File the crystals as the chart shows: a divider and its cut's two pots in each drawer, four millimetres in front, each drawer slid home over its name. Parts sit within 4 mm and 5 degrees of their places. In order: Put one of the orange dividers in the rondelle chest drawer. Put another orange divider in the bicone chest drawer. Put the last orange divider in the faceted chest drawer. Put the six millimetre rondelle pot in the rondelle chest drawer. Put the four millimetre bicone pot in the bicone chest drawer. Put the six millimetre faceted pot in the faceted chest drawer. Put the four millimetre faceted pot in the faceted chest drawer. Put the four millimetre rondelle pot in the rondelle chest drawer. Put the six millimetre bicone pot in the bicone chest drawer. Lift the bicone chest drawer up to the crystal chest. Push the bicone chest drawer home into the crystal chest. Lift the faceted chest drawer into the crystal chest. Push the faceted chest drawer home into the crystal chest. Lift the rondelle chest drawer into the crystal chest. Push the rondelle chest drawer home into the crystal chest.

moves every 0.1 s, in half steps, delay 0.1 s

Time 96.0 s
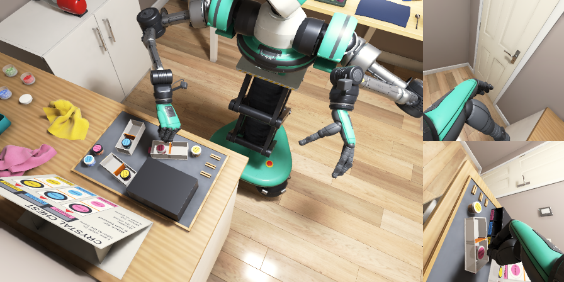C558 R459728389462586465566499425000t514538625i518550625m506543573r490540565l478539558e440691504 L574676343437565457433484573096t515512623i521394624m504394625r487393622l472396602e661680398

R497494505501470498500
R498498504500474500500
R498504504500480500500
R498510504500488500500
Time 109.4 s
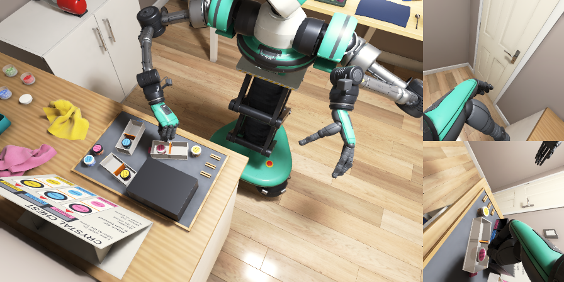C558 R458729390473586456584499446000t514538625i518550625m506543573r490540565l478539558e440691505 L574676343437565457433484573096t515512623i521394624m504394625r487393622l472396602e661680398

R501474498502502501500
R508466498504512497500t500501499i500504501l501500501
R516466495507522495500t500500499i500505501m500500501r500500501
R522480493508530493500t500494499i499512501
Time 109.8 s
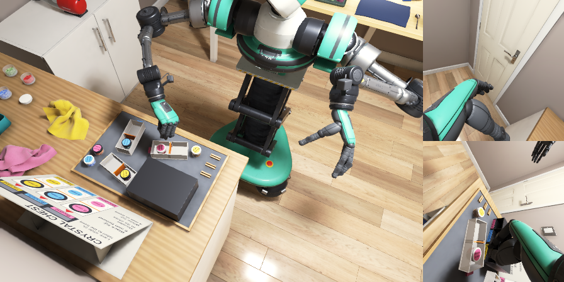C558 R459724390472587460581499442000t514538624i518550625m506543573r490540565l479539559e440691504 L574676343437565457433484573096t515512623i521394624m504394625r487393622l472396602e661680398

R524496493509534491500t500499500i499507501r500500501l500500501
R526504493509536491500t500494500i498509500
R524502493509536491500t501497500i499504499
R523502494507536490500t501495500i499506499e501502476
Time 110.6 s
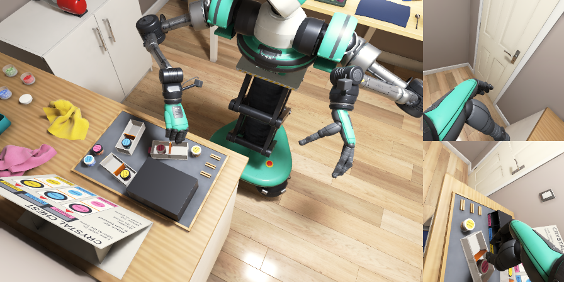C558 R469724388471595486542499409009t515530624i516564626m506543574r490540566l479539560e441693494 L574676343437565457433484573096t515512623i521394624m504394625r487393622l472396602e661680398

R523504494504536488500t500497500
R523504494504536488500t500497500i499504500
R523504494502534488500t500497500i500503500
R523504494500534487500t500496500i500504500
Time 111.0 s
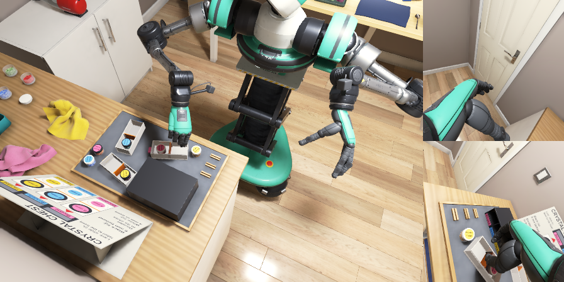C558 R475725387478597496516499401016t515526624i515569626m506543574r490540566l479539560e442696488 L574676343437565457433484573096t515512623i521394624m504394625r487393622l472396602e661680398

R521504495499536488500i500503500
R521504495499536488500t501496501i500504500
R522506496499536488500i500503500
R522506496498536487500t500496500i500504500
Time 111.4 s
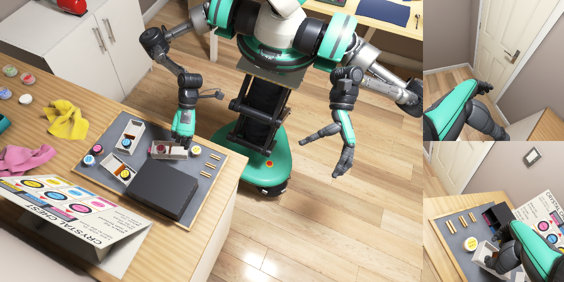C558 R479726386487599500490498401022t515521624i515574626m506543574r490540566l479539560e444699482 L574676343437565457433484573096t515512623i521394624m504394625r487393622l472396602e661680398

R522504496498534487500t500498500
R521504495497532489500t500496500i500503500e509506478
R518506496496530491500e510508481
R514512499497522494500i500502500
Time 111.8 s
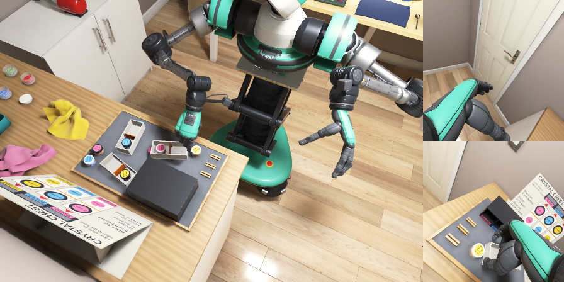C558 R484728385496600500466498406028t515518625i515577626m506543574r490540566l479539560e447702478 L574676343437565457433484573096t515512623i521394624m504394625r487393622l472396602e661680398

R509520500498514495500i500501500
R504518500
R502512501i500499500
R500504500
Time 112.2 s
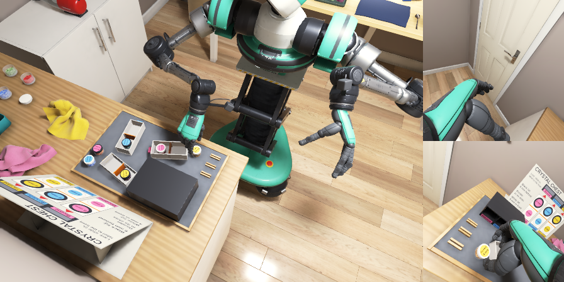C558 R486731385499600499457499410030t515516625i515578626m506543574r490540566l479539560e449704476 L574676343437565457433484573096t515512623i521394624m504394625r487393622l472396602e661680398

hold
R500500500
hold
R500500500500502500500
hold
R500500500500500500500
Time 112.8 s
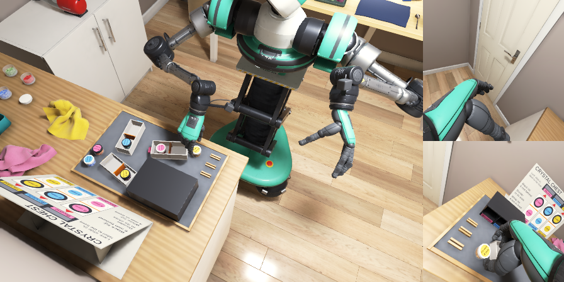C558 R486732385499600499456499410029t515516625i515578626m506543574r490540566l479539560e449704476 L574676343437565457433484573096t515512623i521394624m504394625r487393622l472396602e661680398

hold
R502506501
R502512501
R502522501500502500500
R502528501
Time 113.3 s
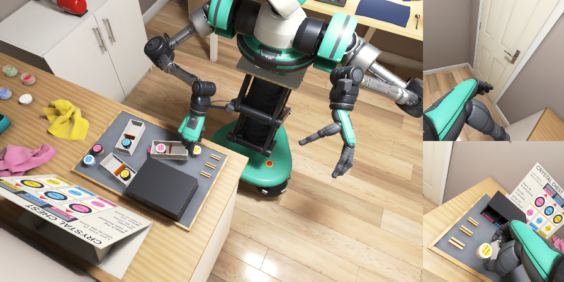C558 R486733385499600499457498410029t515516625i515578626m506543574r490540566l479539560e449705476 L574676343437565457433484573096t515512623i521394624m504394625r487393622l472396602e661680398

R503526499
R502518501
R500510500
hold
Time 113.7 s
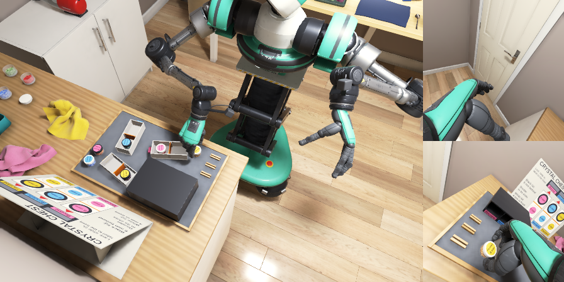C558 R487738385499600499456499410029t515516625i515578626m506543574r490540566l479539560e450707477 L574676342437565457433484573096t515512623i521394624m504394625r487393622l472396602e661680398

hold
Rt500503500i500497500
Rt500505500i500494500
Rt500505500i500494500
Rt500505500i500494500
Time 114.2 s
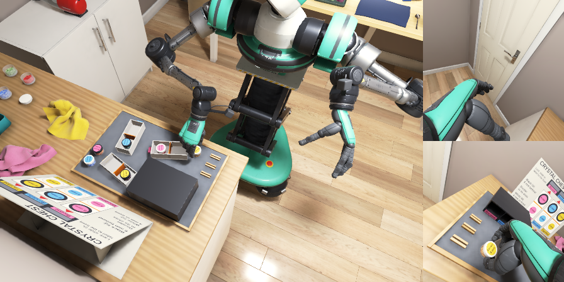C558 R487739385499600499456499410024t515519625i515574626m506543574r490540566l479539560e450707477 L574676343437565457433484573096t515512623i521394624m504394625r487393622l472396602e661680398

Rt500505500i500494500
Rt500505500i500494500
Rt500502499i500497499
Rt500506498i500493498m500500499r500500499l500500499
R500498500t500508498i501491498m500500497r500500497l501500497
R500488500
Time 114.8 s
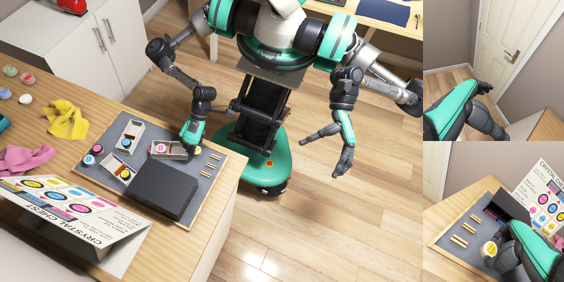C558 R487739385499600499456499410019t515522624i515569626m506543574r490540566l479539560e450707477 L574676343437565457433484573096t515512623i521394624m504394625r487393622l472396602e661680398

R500472500m500500497r500500497l501501497
R494450499500502500500t501509499m500500497r500500497l500500497
R483436498500508500500m500500497
R459436492500518500500m500500497r500500497l500500498
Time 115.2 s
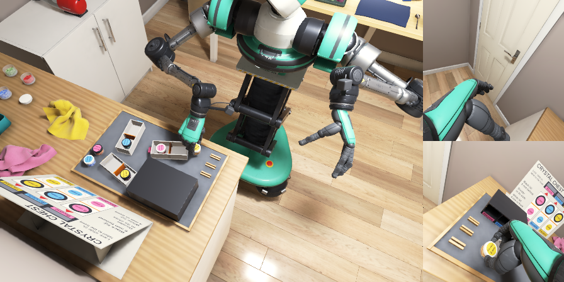C558 R486733385499600499455499411018t515523624i515569626m506543570r490540562l479539556e449705476 L574676343437565457433484573096t515512623i521394624m504394625r487393622l472396602e661680398

R436448489500528500500e491470486
R420464485500534500500t501508498m500500497r500501498l500501498
R416476483500536500500
R416482483500538500500
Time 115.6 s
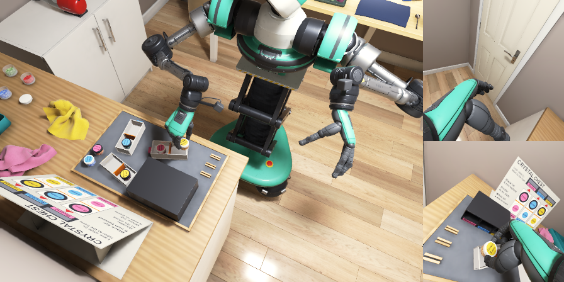C558 R474722382499600499440499420018t515523625i515569626m506543566r491540559l479540553e448700474 L574676343437565457433484573096t515512623i521394624m504394625r487393622l472396602e661681397

R416484483500538500500m500501498r499501499l500501499
R417486485500538500500
R415486485499536502500
R416484483499536502500i501492498r500501499
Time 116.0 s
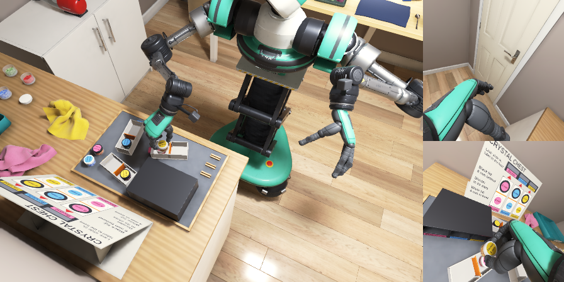C558 R456719379500600499420500440018t515523624i515569626m506544564r490542558l478541552e448698471 L574676343437565457433484573096t515512623i521394624m504394625r487393622l472396602e661681397

R416484483500538500500
R418484484499538502500e508476472
R418486484499536502500
R415484485499536502500
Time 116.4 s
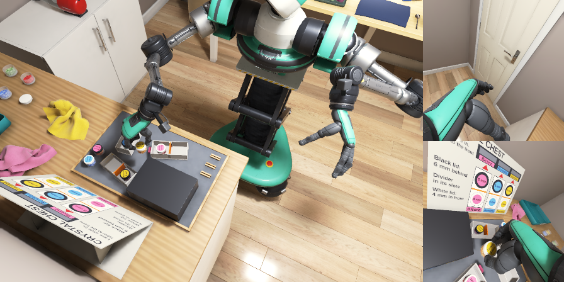C558 R438716375500600499407500464019t515523624i515569625m506544563r490542557l478541552e449694466 L574676342437565457433484573096t515512623i521394624m504394625r487393622l472396602e661680397

R415488485499538502500
R416498483499538502500
R423514484499534502500
R443538488499526502500
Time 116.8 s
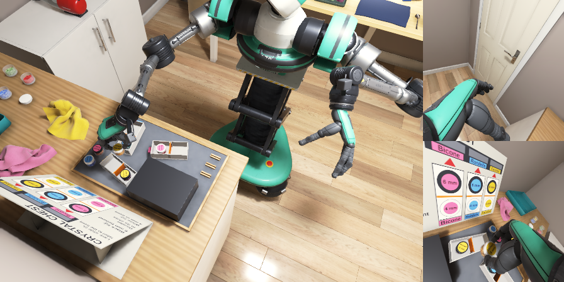C558 R420714372500600499400500491019t515523624i515569625m506544563r490542557l478541552e453689457 L574676343437565457433484573096t515512623i521394624m504394625r487393622l472396602e661680398

R464558492498516504500
R481556497499508502500
R494540499
R500522500499500502500
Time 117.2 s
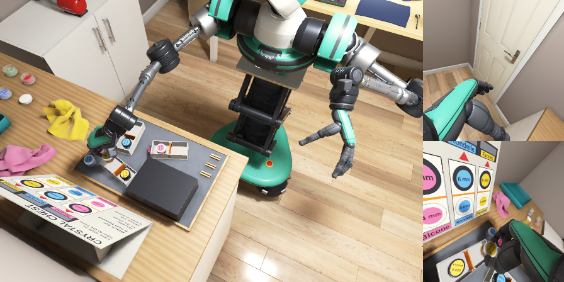C558 R411724370500600499400500504019t515523624i515569625m506544563r490542557l478541552e458689452 L574676342437565457433484573096t515512623i521394624m504394625r487393622l472396602e661680398

R502512501
R500504500
hold
R500500500
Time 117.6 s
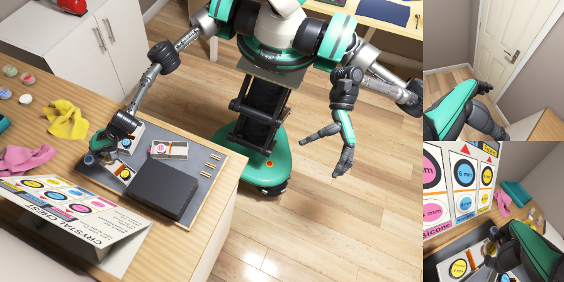C558 R411727370499600499400499504019t515523624i515569625m506544563r490542557l478541552e458690452 L574676343437565457433484573096t515512623i521394624m504394625r487393622l472396602e661680398

hold
hold
R502506501502500501500
R502516501504500500500
R500528500
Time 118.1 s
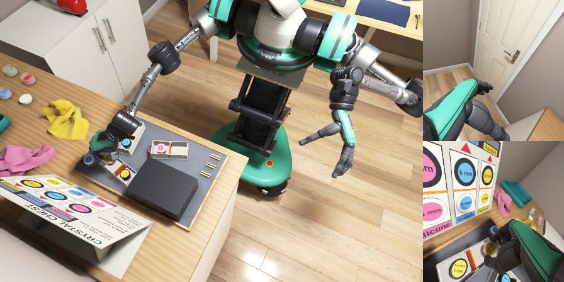C558 R411728370499600500400499504019t515523624i515569625m506544563r490542557l478541552e458691452 L574676343437565457433484573096t515512623i521394624m504394625r487393622l472396602e661680398

R500534500
R500534500500498500500
R500530500
R502522501
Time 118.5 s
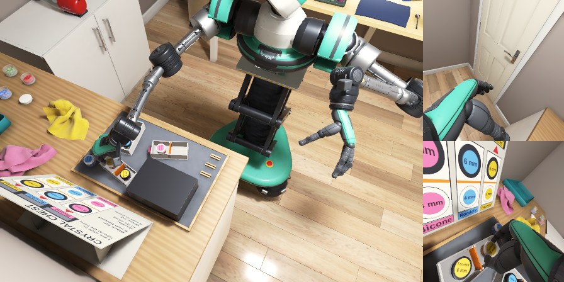C558 R411735370499600501400499503019t515523624i515569625m506544563r490542557l478541552e459693452 L574676342437565457433484573096t515512623i521394624m504394625r487393622l472396602e661680398

R502516501t500506499i501494499
Rt500502500i500498500
R500502500t500499500i500501500
Rt500499500i500501500
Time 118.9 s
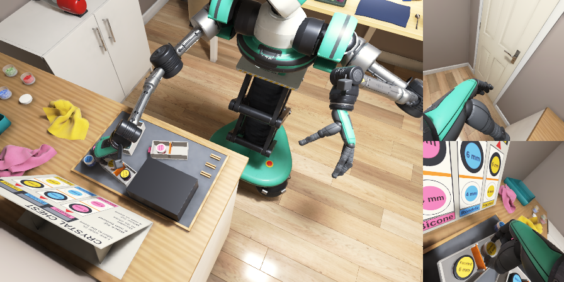C558 R411738370499600501400499503020t515522624i515569626m506544563r490542557l478541552e460694452 L574676342437565457433484573096t515512623i521394624m504394625r487393622l472396602e661680398

Rt500498500i500502500
Rt500498500i500502500
hold
Rt500500499i500502500m500499504r500500502l500499502
Rt500501500m500500506l500499503
Rm500500506r500498506
Rm500500506r500499504l501498503
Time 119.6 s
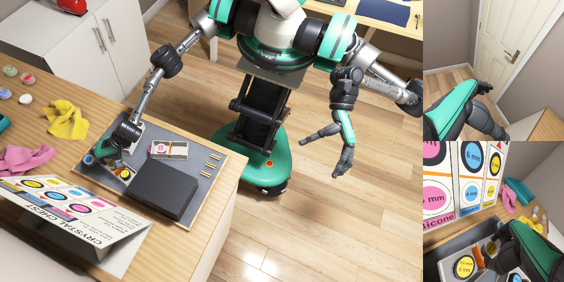C558 R411738370499600501400499503023t515520624i515573626m506544567r490542558l478540553e460694452 L574676343437565457433484573096t515512623i521394624m504394625r487393622l472396602e661680398

Rr500500504l501499505
Rr500500502
R500496500m500500501r500500502l500500502
R500488500
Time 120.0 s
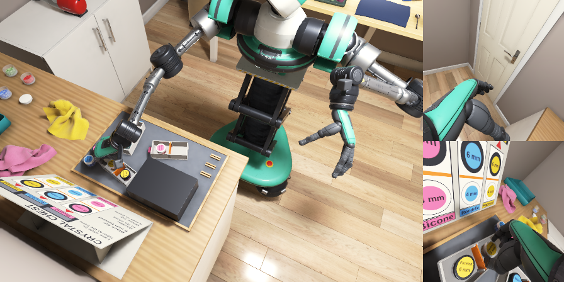C558 R411738370499600501400499503022t515521624i515573626m506544573r490541564l479539558e460694452 L574676343437565457433484573096t515512623i521394624m504394625r487393622l472396602e661680398

R497476501t500499500m500500501r500499501e493484501
R479462505500492500500r500499501l500500501
R461456509500482500500t500497500i500502500m500500501
R441468514501472498500r500500501
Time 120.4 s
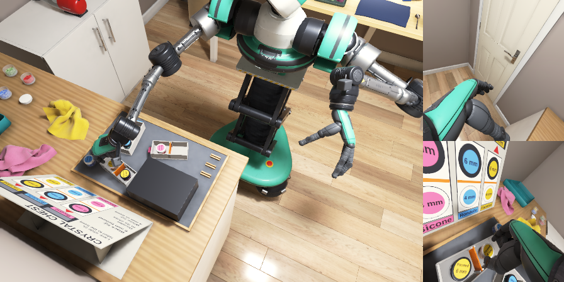C558 R410734370499600501400499501023t515520624i515573626m506543573r490540565l478539559e458692453 L574676342437565457433484573096t515512623i521394624m504394625r487393622l472396602e661680398

R429486514499466497500
R426496515498466499500t500498500i500502500
R433498514498470499500
R453504511499478502500t500498500i500502500
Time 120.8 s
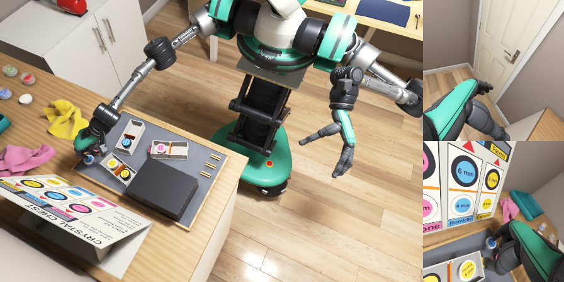C558 R396729373500600501402500479027t515518624i515576626m506543574r490540566l478539560e454689457 L574676343437565457433484573096t515512623i521394624m504394625r487393622l472396602e661680398

R471510507499486502500
R487512502
R496508500500498500500
R498506499
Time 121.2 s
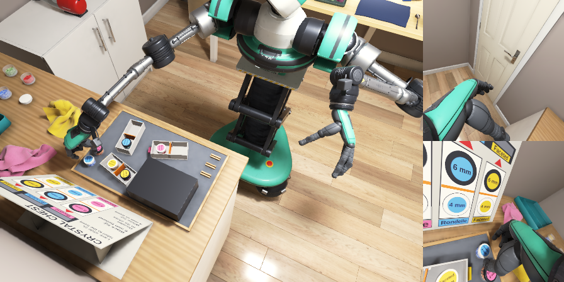C558 R389731375500600501405500468029t515516624i515577626m506543574r490540566l478539560e453688458 L574676343437565457433484573096t515512623i521394624m504394625r487393622l472396602e661680398

hold
hold
hold
R501506503
R502514501498498499500
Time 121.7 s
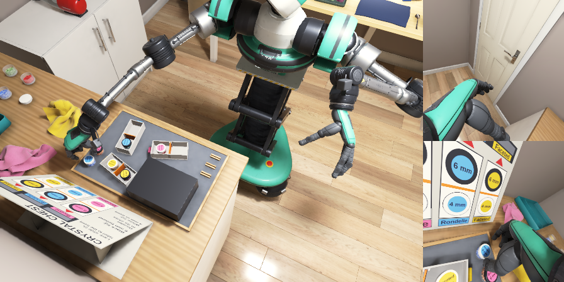C558 R389732374500600501405500467029t515516624i515577626m506543574r490540566l478539560e453688458 L574676343437565457433484573096t515512623i521394624m504394625r487393622l472396602e661680398

R500524500
R500528500
R500526500499500502500
R500520500
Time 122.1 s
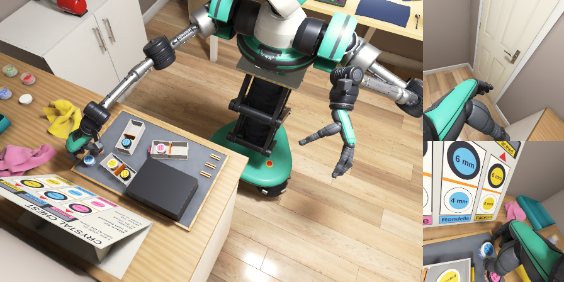C558 R389736375500600500406500467029t515516624i515577626m506543574r490540566l478539560e453691458 L574676343437565457433484573096t515512623i521394624m504394625r487393622l472396602e661680398

R500510500
hold
hold
Rt500506500i500494500
hold
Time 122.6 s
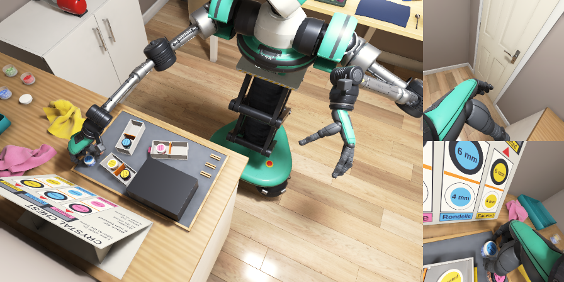C558 R389739374499600500406499467029t515516624i515577626m506543574r490540566l478539560e453692458 L574676343437565457433484573096t515512623i521394624m504394625r487393622l472396602e661680398

Ri500494500
Rt500504500i500493500
Rt500504500i500494500
Rt500501500i500498499
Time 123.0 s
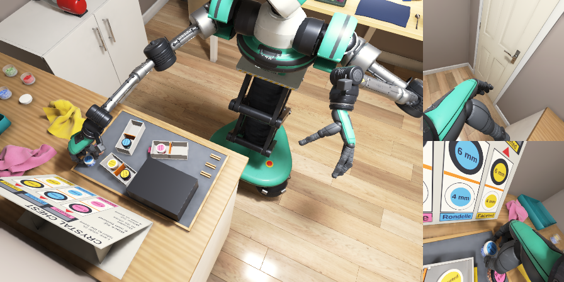C558 R389739374499600500406499467020t515522624i515571626m506543574r490540566l478539560e453692458 L574676343437565457433484573096t515512623i521394624m504394625r487393622l472396602e661680398

Rt500504499i500495498l501500499
Rt501508498i501491497m500500497r500500497l501500497
R500492500i501491498
R500480500i501492499m500500497r500500497
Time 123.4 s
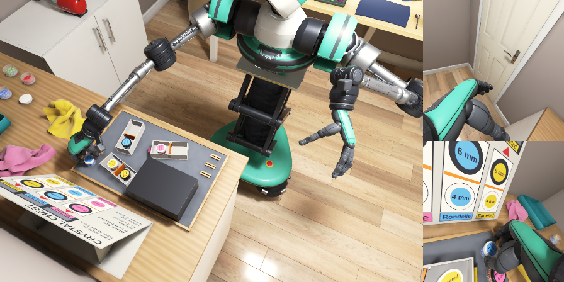C558 R389739374499600500406499467019t515522624i515569625m506544573r490540565l479539559e453692458 L574676342437565457433484573096t515512623i521394624m504394625r487393622l472396602e661680398

R504460505m500500497r500500497l501501497
R514440512500498500500m500500497
R529436527500492500500m500500497r500500497e466496556
R550450547500486500500m500500497r500500497l500500498
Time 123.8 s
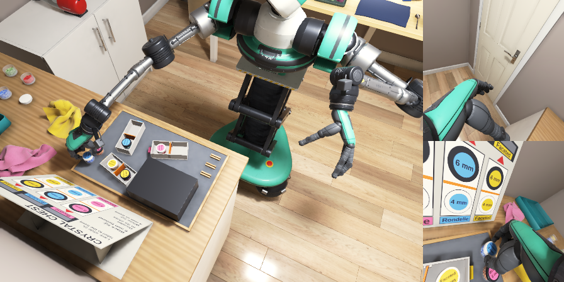C558 R390731375499600500406499466018t515523624i515568626m506544569r490540561l479539555e451691461 L574676342437565457433484573096t515512623i521394624m504394625r487393622l472396602e661680398

R567472565501484498500
R579488574502482496500t500507499m500500497r500501498l500501498
R582496575502480496500
R584500576501478498500
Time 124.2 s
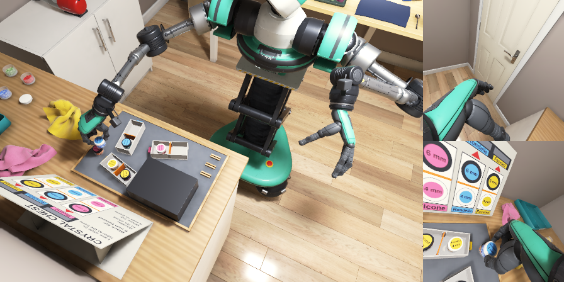C558 R403724387499600499410498456018t515523624i515568626m507544566r490540558l479540553e443693481 L574676343437565457433484573096t515512623i521394624m504394625r487393622l472396602e661680398

R580502574501480498500m500501499r499501499l500501499
R576502570502482496500e492472588
R563506556502484496500
R543514539502488496500
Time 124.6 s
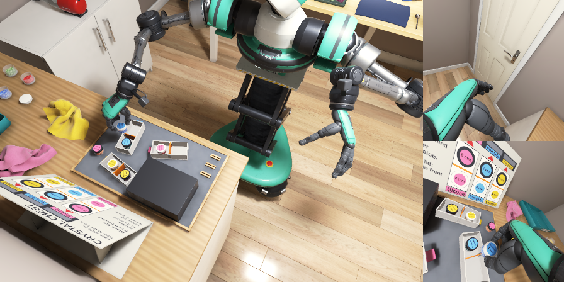C558 R419724403498600499417498444019t515522624i515568626m507544564r490542557l479541552e440691502 L574676343437565457433484573096t515512623i521394624m504394625r487393622l472396602e661680398

R523518521
R507514508
R502510501
hold
